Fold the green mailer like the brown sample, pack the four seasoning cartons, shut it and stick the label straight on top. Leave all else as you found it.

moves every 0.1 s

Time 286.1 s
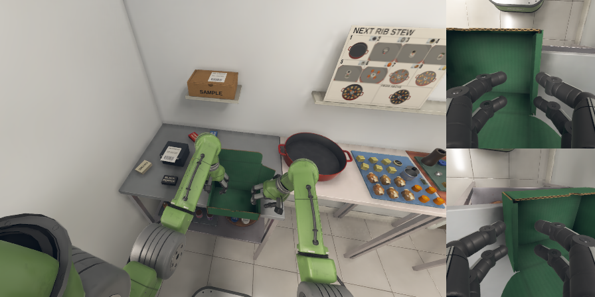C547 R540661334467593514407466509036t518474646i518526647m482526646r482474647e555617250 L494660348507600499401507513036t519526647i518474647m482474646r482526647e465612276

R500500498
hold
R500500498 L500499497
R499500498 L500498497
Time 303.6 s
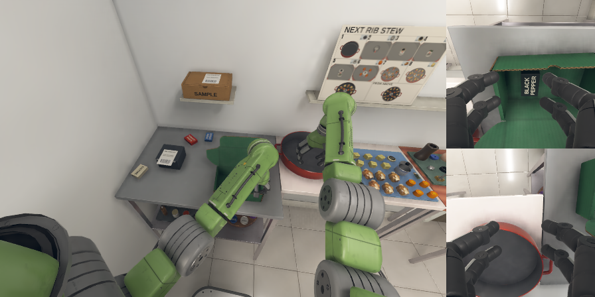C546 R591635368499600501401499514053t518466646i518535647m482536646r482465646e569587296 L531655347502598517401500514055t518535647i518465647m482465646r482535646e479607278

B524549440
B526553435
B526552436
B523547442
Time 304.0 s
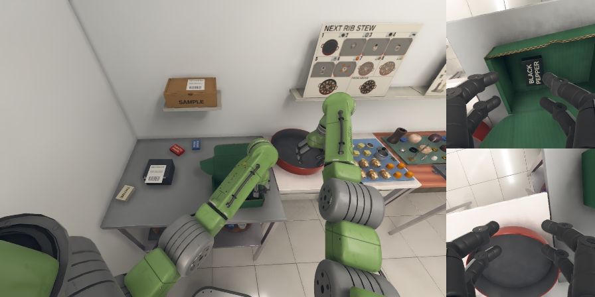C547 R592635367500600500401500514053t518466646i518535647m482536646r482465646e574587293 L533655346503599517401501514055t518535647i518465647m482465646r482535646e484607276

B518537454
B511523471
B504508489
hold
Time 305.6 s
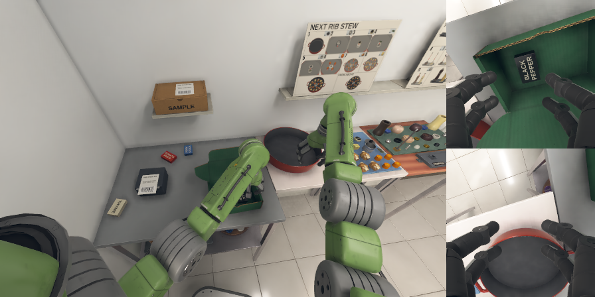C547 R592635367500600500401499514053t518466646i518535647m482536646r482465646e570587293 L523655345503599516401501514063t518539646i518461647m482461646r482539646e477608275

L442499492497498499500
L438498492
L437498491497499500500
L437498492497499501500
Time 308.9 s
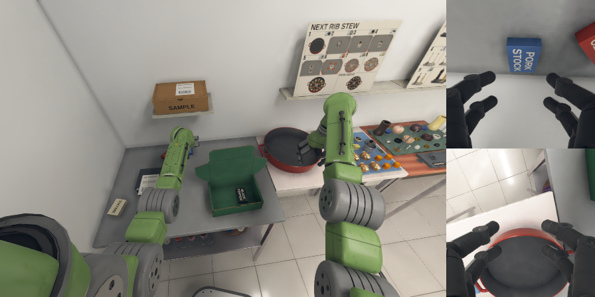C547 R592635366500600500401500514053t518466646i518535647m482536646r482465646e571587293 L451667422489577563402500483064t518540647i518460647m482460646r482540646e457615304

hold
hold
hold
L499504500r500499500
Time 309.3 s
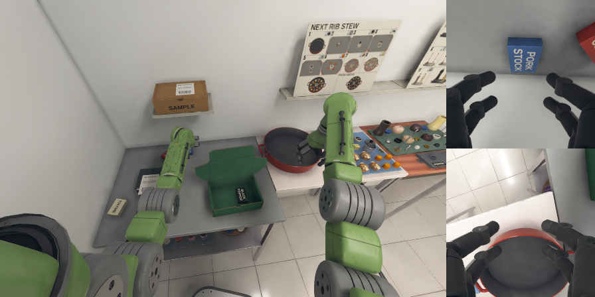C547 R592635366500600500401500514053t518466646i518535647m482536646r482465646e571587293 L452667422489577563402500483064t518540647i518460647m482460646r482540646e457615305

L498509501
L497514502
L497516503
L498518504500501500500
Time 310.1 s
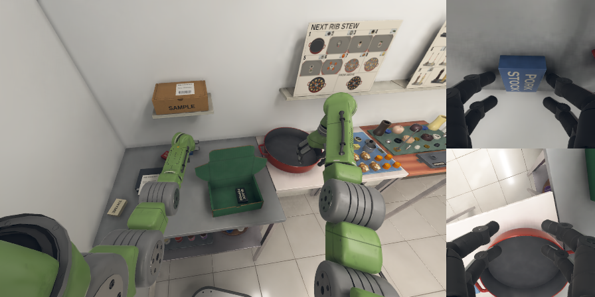C547 R592635366500600500401500514053t518466646i518535647m482536646r482465646e571587293 L450678425489577563401500483064t518540647i518460646m482460646r482540646e456614309

L500501498
Li500501500
hold
Lt500497499i500503500m500503500r500497500
Lt500492499i500508500m500508500r500492500
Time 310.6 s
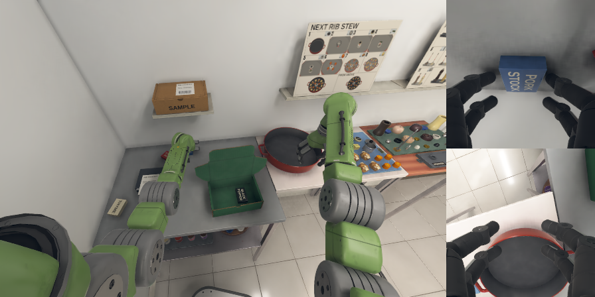C547 R592635367500600500401500514053t518466646i518535647m482536646r482465646e571587293 L450678426490577563401500483062t518538646i518460646m482461646r482539646e456614310

Lt500488500i500512500m500512500r500488500
Lt500489500i500512500m500512500r500488500
Lt500500501i500511500m500505500r500495500
Lt500504500i500501500m500504500r500495500
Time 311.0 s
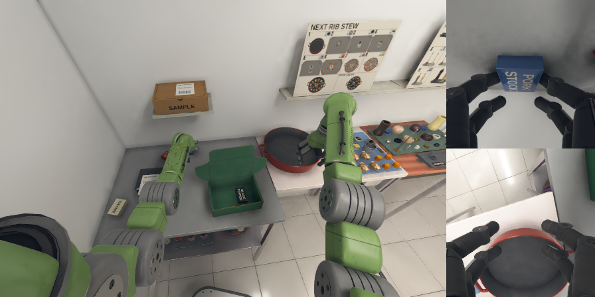C547 R592635367500600500401500514053t518466646i518535647m482536646r482465646e571587293 L450678426490577563401500483045t518530647i518469647m482472646r482528646e456614310

Lt500497500i500503500
Lt500491498i500508498m500507498r500493498
Lt500487497i500513497m500511497r500489497
Li500514497m500511497r500490497
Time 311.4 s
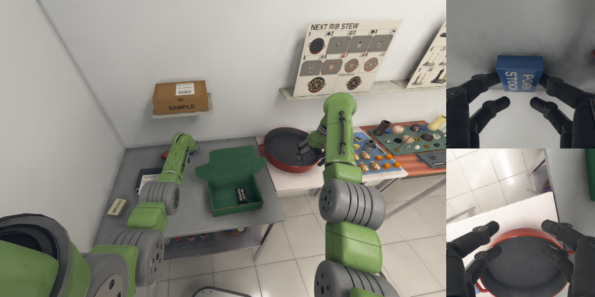C547 R592635366500600500401500514053t518466646i518535647m482536646r482465646e571587293 L450678426490577563401500483041t518527646i518470646m482480644r482519644e456614310

Lt500490498i500515497m500508498r500492498
hold
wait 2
L499500498t500492498i500513497m500499500r500501500
L500497497t500493498i500512498m500498501r500503501
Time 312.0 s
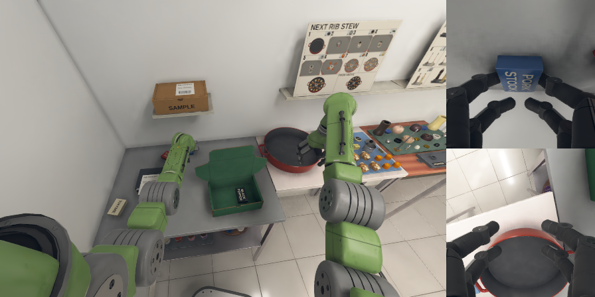C547 R592635366500600500401500514053t518466646i518535647m482536646r482465646e571587293 L450678426490577563401500483041t518527646i518470646m482486643r482514643e456614310

L500492495i500511498m500497501
L501482492t500495499i500509499m500495502r500504502
L501475488t500497500i500506499m500494502r500506502
L499472480498500500500i500507499
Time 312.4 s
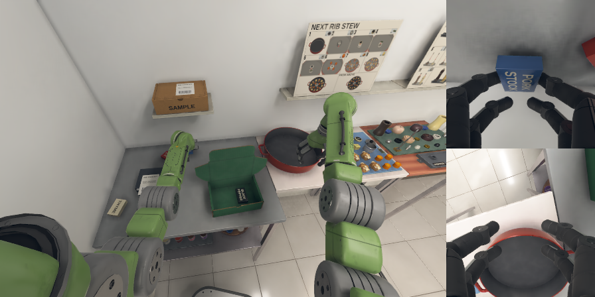C547 R592635366500600500401500514053t518466646i518535647m482536646r482465646e571587293 L451673422489577563401500484042t518527647i518469647m482481645r482518645e457615305

L497473470496500499500t500496499i500508498
L494476460493500499500t500494499i500509499m500501500r500500499
L491480452491499499500t500493498i500510498m500502499r500497499
L489482448490499499500t500492498i500512498m500504499r500495499
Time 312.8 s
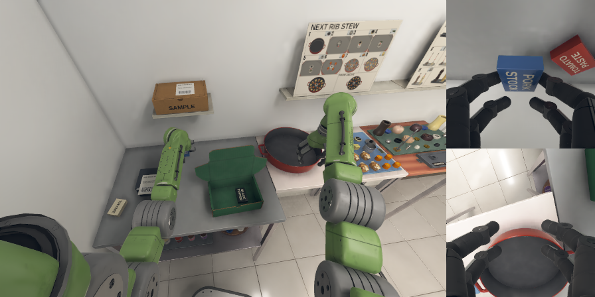C547 R592635366500600500401500514053t518466646i518535647m482536646r482465646e571587293 L449663407490582557401500483042t518528647i518470647m482480645r482520645e455617294

L489483446489500499500t500491498i500513497m500505499r500495499
L489483445489500499500t500492498m500503499r500497499
L490482445489500498500i500511498m500501500r500499500
L492483445488500498500t500494498i500509498m500498500r500502500
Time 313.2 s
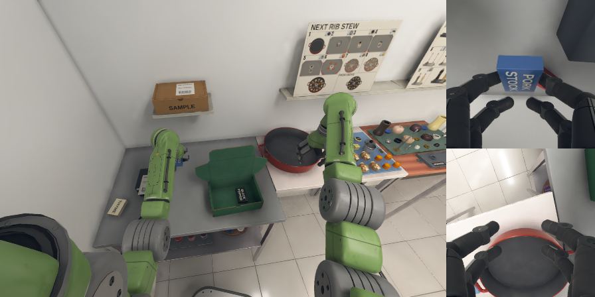C547 R592635367500600500401500514053t518466646i518535647m482536646r482465646e571587293 L445657385492589545401499483041t518527647i518470647m482484644r482516644e454618281

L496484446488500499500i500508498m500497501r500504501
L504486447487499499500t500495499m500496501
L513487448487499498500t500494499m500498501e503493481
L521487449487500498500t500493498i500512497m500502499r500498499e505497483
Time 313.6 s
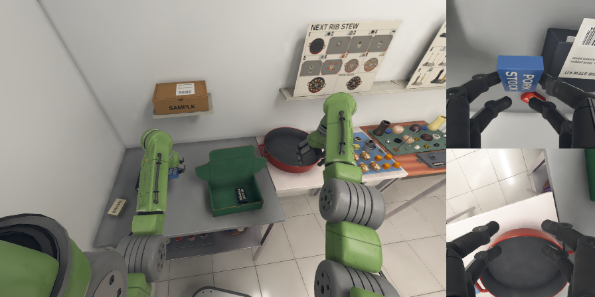C547 R592635367500600500401500514053t518466646i518535647m482536646r482465646e571587294 L447651363493595530402499483042t518528647i518470647m482480645r482519645e455615271

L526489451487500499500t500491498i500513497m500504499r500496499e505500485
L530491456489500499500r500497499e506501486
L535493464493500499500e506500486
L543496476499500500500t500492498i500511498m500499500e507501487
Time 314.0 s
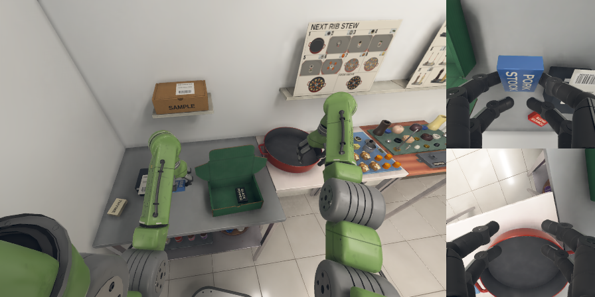C547 R592635367500600500401500514053t518466646i518535647m482536646r482465646e571587294 L459646346495598518401498483041t518527647i518470646m482484644r482516644e457615264

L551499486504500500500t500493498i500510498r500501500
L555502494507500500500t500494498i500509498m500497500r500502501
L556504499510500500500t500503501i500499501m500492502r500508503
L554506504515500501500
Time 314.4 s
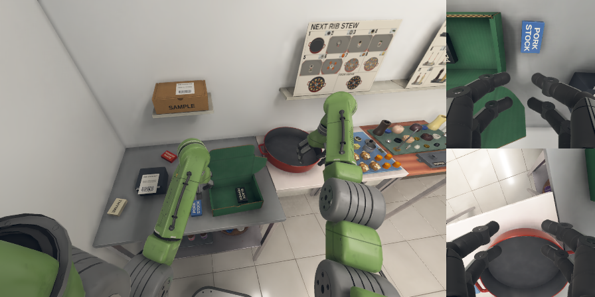C547 R592634367500600500401500514053t518466646i518535647m482536646r482465646e571587294 L480646343493596527402498483027t518522645i518479645m482481645r482519645e460617260

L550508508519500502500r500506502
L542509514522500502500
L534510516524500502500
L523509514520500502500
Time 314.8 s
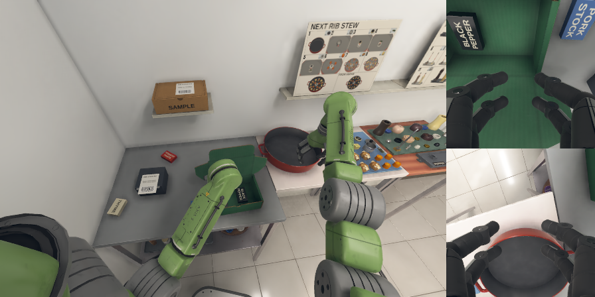C547 R592635367500600500401500514053t518466646i518535647m482536646r482465646e571587294 L498650349489584553402499482033t518525646i518476646m482476646r482524647e462625258

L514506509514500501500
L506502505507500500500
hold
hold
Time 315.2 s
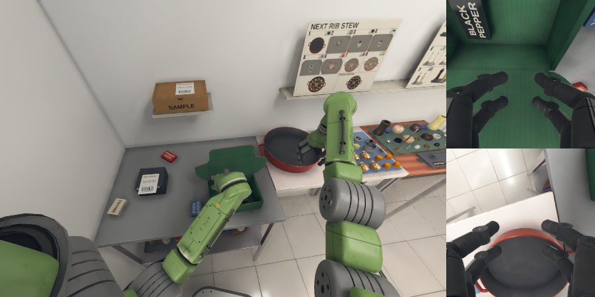C547 R592635367500600500401500514053t518466646i518535647m482536646r482465646e571587294 L502651352488577563402500481033t518525646i518476646m482475646r482524647e463628257

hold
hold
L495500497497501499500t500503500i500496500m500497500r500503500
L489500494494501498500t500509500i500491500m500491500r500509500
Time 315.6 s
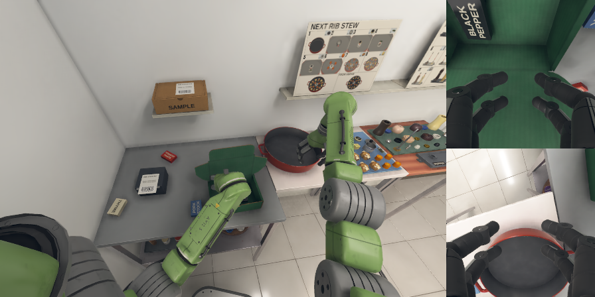C547 R592635367500600500401500514053t518466646i518535647m482536646r482465646e571587294 L502652352489578562402500482034t518525647i518475646m482475646r482525647e462628256

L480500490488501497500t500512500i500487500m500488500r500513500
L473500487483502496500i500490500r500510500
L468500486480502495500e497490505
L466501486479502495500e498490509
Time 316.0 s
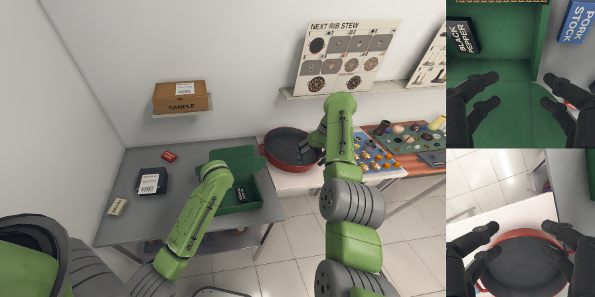C547 R592635367500600500401500514053t518466646i518535647m482536646r482465646e571587294 L492652347495589544401502484057t518537646i518464646m482464646r482536647e460625256

L466501486478502495500
L467501485478503494500
L469506485478502494500
L471511486479502495500
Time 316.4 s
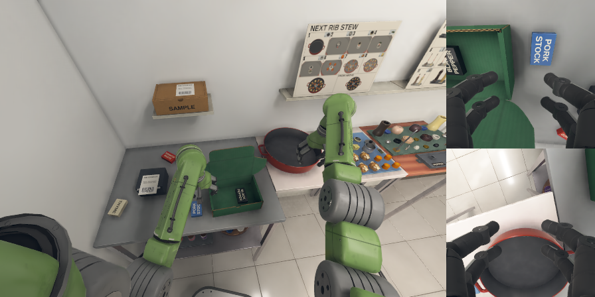C547 R592636367500600500401500514053t518466646i518535647m482536646r482465646e571588294 L479655340504599516401506486058t518537646i518463646m482463646r482537647e459620260

L475522486481502495500
L480529487483502495500
L487527490487502497500
L491519494491501498500
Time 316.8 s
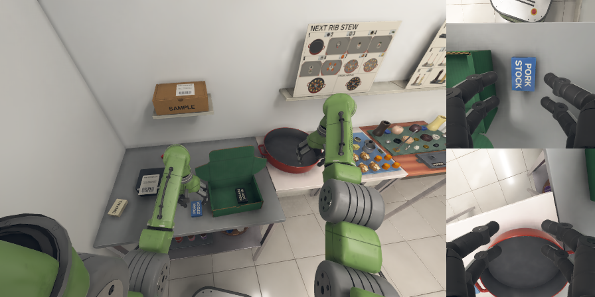C547 R592636367500600500401500514053t518466646i518535647m482536646r482465646e571588294 L471665335511599491401510487058t518537646i518463646m482463646r482537647e457617264

L496509497
L499503498
hold
hold
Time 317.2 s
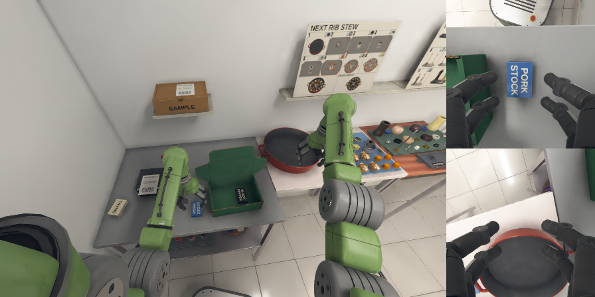C547 R592636367500600500401500514053t518466646i518535647m482536646r482465646e571588293 L470668334512599488401510487058t518537646i518463646m482463646r482537647e457617265

L500505498502499501500
L501512498505499501500
L502519498507499501500
L502522497508499501500
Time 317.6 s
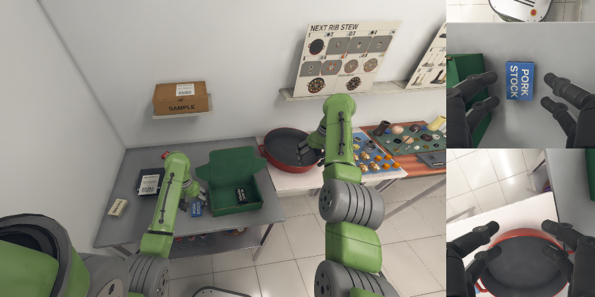C547 R592636367500600500401500514053t518466646i518535647m482536646r482465646e571588293 L471672334511599493401510487058t518537646i518463646m482463646r482537647e457621262

L502521497505499501500
L503518499
L502513500
L501510500
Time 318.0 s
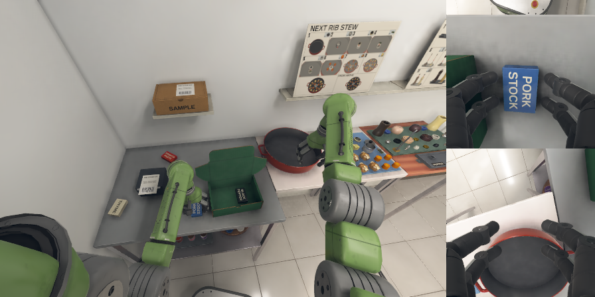C547 R592636367500600500401500514053t518466646i518535647m482536646r482465646e571588294 L472680334510599497401510486058t518537646i518463646m482463646r482537647e457626259

L500505499
hold
hold
Lr500501500
Lt500497500i500503500m500502500r500498500
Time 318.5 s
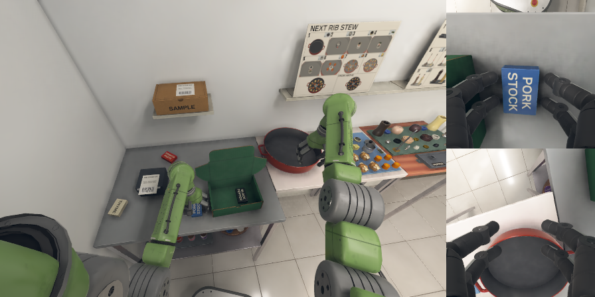C547 R592636367500600500401500514053t518466646i518535647m482536646r482465646e571588294 L472681334509600498401509486058t518537646i518463646m482463646r482537646e457626259

Lt500492500i500508500m500508500r500492500
Lt500488500i500512500m500512500r500488500
Lt500497500i500504500m500504500r500495500
Lt500495499i500508499m500508499r500491499
Lt500492498i500513497m500512497r500488498
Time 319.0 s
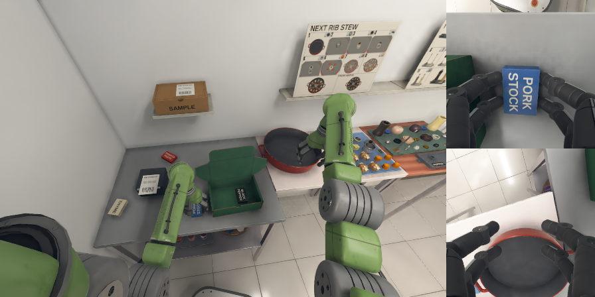C547 R592636367500600500401500514053t518466646i518535647m482536646r482465646e571588294 L472681334510600498401509486043t518530647i518470646m482471646r482530646e457626259

Lt500492498
Li500511497
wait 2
L500500498m500510498
L499496498
L498491499498500499500
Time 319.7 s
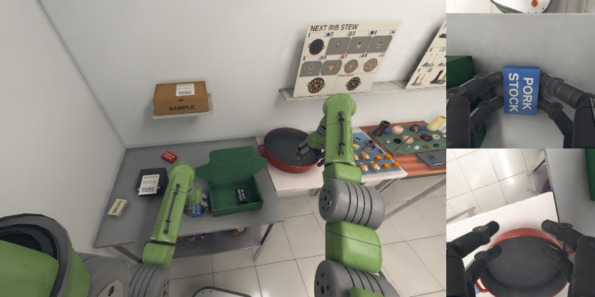C547 R592636367500600500401500514053t518466646i518535647m482536646r482465646e571588294 L472681334510599498401509486041t518529646i518472646m482472646r482529646e457626259

L497481500497500499500
L496472500495500499500
L498467500495500500500
L502464502496500500500
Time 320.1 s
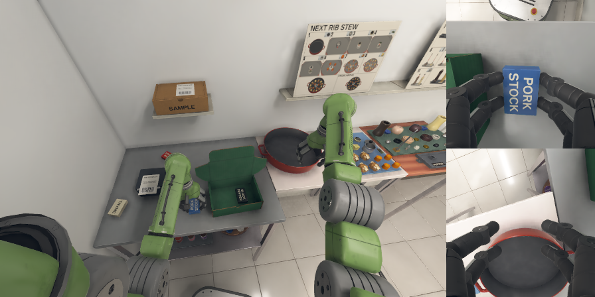C547 R592636367500600500401500514053t518466646i518535647m482536646r482465646e571588294 L471671334511599492402510486041t518529646i518472646m482472646r482529646e457620262

L509463505497499502500
L517464507498498504500e507481520
L527472510501498505500
L535482512503498504500
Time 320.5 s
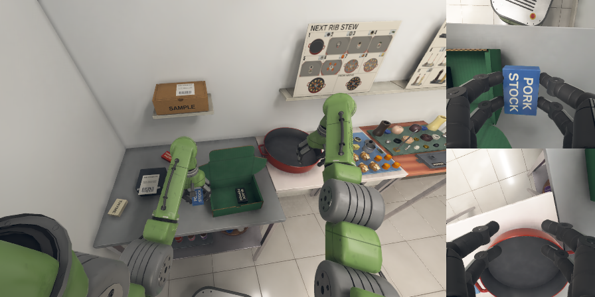C547 R592636367500600500401500514053t518466646i518535647m482536646r482465646e571588294 L477657337506599490401505484041t518529646i518472646m482472646r482529646e460612269

L540491513504498504500
L543497513504498504500
L543502512504499503500
L540505510503499501500
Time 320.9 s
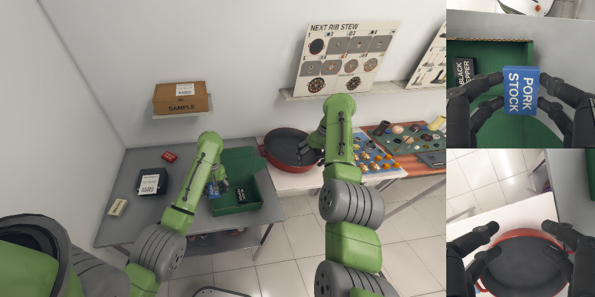C547 R592636367500600500401500514053t518466646i518535647m482536646r482465646e571588293 L494655343500600495402500481041t518529646i518472646m482472646r482529646e466611276

L530506507
L519505504
L508502501
L502500500
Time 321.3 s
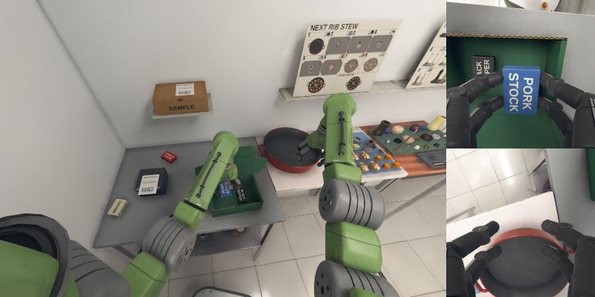C547 R592636367500600500401500514053t518466646i518535647m482536646r482465646e571588293 L503658345500600496402499481041t518529646i518472646m482472646r482529646e470611279

hold
hold
hold
hold
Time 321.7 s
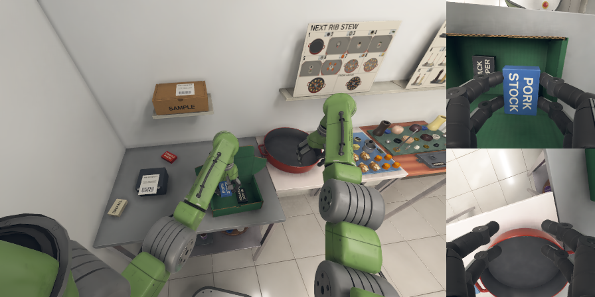C547 R592636367500600500401500514053t518466646i518535647m482536646r482465646e571588293 L504658346501600497402500481041t518529646i518472646m482472646r482529646e471611279

L501509499501500500500
L502521500502500500500
L503534500502500501500
L504540501503500500500
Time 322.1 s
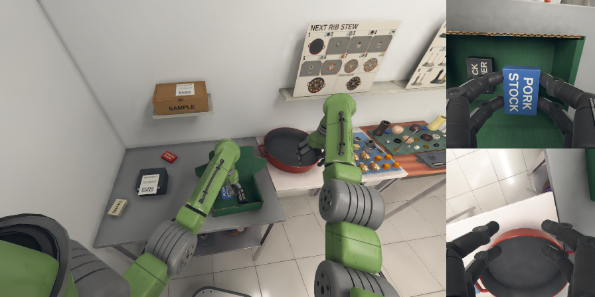C547 R592636367500600500401500514053t518466646i518535647m482536646r482465646e571588293 L505668346500600498402499481041t518529646i518472646m482472646r482529646e471616279

L503540500502500500500
L501533499
L499522499
L499511499
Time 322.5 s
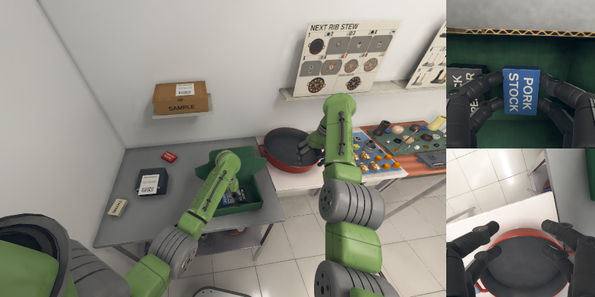C547 R592636367500600500401500514053t518466646i518535647m482536646r482465646e571588293 L506680346500600500402500481041t518529646i518472646m482472646r482529646e471622277

L499504499
hold
Li500508499m500509498r500488497
hold
Lt500494498i500506499m500507498r500491497
Lt500498500i500502500m500502500r500497500
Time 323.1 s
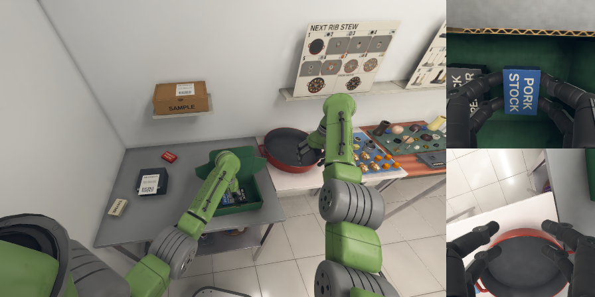C547 R592636367500600500401500514053t518466646i518535647m482536646r482465646e571588294 L506680347501600500402501481041t518529646i518472646m482472646r482529646e470622278

Lt500501500i500499500m500499500r500501500
Lt500501500i500499500m500499500r500501500
Lt500502500i500498500m500498500r500502500
Lt500502500i500498500m500498500r500502500
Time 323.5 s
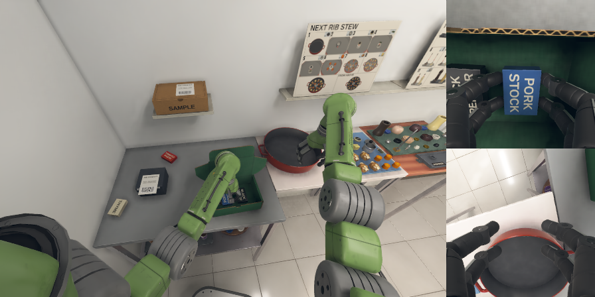C547 R592636367500600500401500514053t518466646i518535647m482536646r482465646e571588293 L506681347500600500402500481045t518532646i518470646m482470646r482532647e470622277

Lt500504500i500496500m500496500r500503500
Lt500503500i500496500m500497500
Lt500501500i500496500
Li500497500
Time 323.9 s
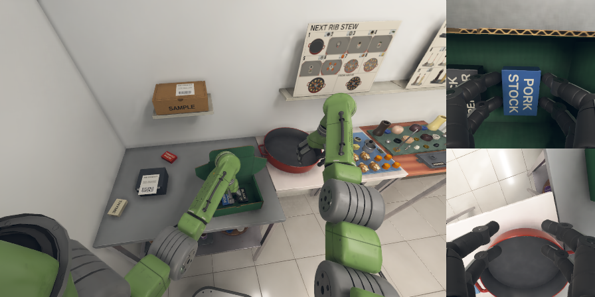C547 R592636367500600500401500514053t518466646i518535647m482536646r482465646e571588293 L505681346500600500402500481051t518534647i518467645m482467646r482534647e470622277

Li500497500
hold
hold
L499496499i500501500
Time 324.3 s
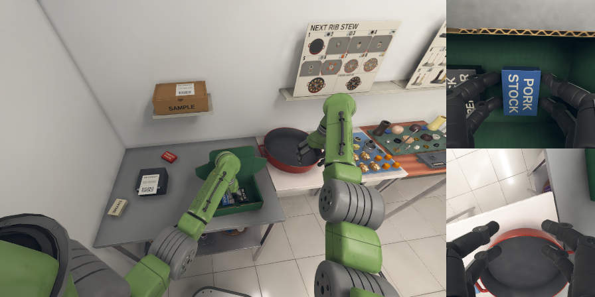C547 R592636367500600500401500514053t518466646i518535647m482536646r482465646e571588293 L505681346500600500402500481053t518534647i518465645m482467646r482534647e470622277

L500491499
L500483499i500501501m500499501
L500475498t500501500i500500501m500498501
L499467497i500499501
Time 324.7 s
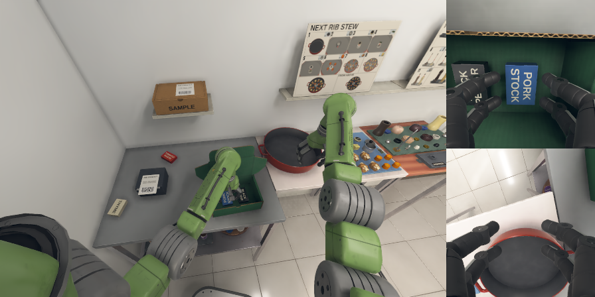C547 R592636367500600500401500514053t518466646i518535647m482536646r482465646e571588293 L506673346500600500402500481052t518535647i518466646m482466647r482534647e470620277

L499462497
L500467497
L499476497
L493487496501500501500
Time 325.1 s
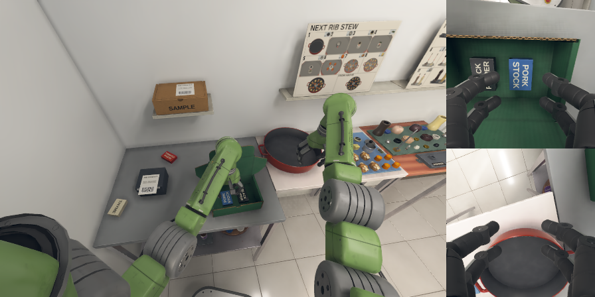C547 R592636367500600500401500514053t518466646i518535647m482536646r482465646e571588293 L505661345500600500402500481054t518535646i518465646m482466647r482534647e471614278

L484493495502500501500e493503492
L469495491504499501500e486509483
L456494489505498501500e481510475
Re500499502 L447492489505498501500e479509475
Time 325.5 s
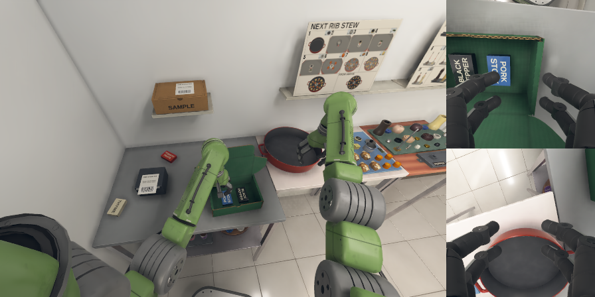C547 R592635367500600500401500514053t518466646i518535647m482536646r482465646e571587293 L492658342499600507402500479054t518535646i518465646m482466647r482534647e465616270

L442491491504498502500
L439491495501498502500
L440492501498497502500
L442492507498496502500
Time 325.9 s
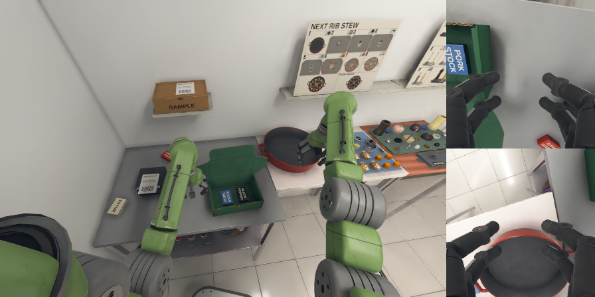C547 R592634367500600500401500514053t518466646i518535647m482536646r482465646e571586294 L468654341497600507403499476054t518535646i518465646m482466647r482534647e459616264

L447493514500495503500
L455495525504493504500
L464497536507491506500
L471498546511489507500
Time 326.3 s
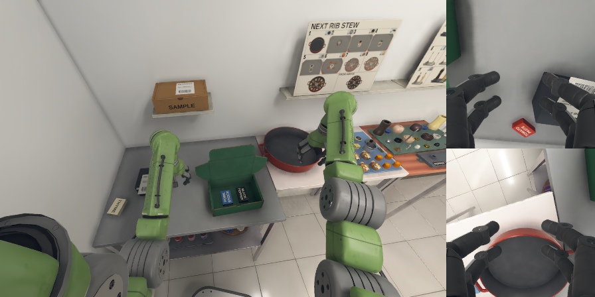C547 R592634367500600500401500514053t518466646i518535647m482536646r482465646e571587294 L451652353491599512406495465054t518535646i518465646m482466647r482534647e456616271

L476499553513487508500
L478501556514486509500
L479503555515487509500
L479508554515487508500
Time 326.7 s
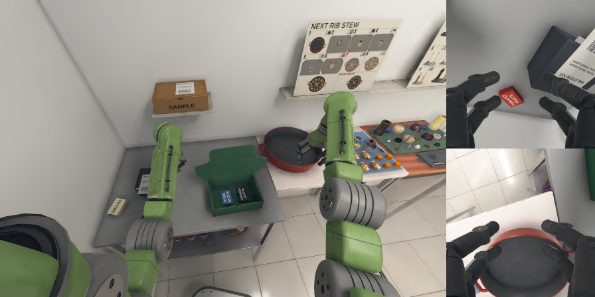C547 R592634367500600500401500514053t518466646i518535647m482536646r482465646e571587293 L441653375476593527415493447054t518535646i518465646m482466647r482534647e456619283

L479513553515487508500
L480518552515488508500
L481521551515489508500
L482521548514490507500
